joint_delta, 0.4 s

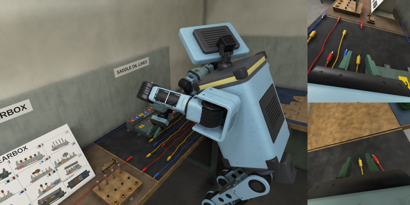R joints 114 41 -105 113 71 -116 -18, 443 -312 90, -1 -66 -75, -100 1 0, 40. L joints 123 5 -132 94 91 -103 -6, 449 204 43, 0 82 -57, 100 -1 -1, 41. Torso joints 424. Base. Camera -248 944 760, 60 -67 -44, -77 -63 -8

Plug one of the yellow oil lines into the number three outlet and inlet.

R515387362421505512560500 L499500499499499501500500 T501 B500500500
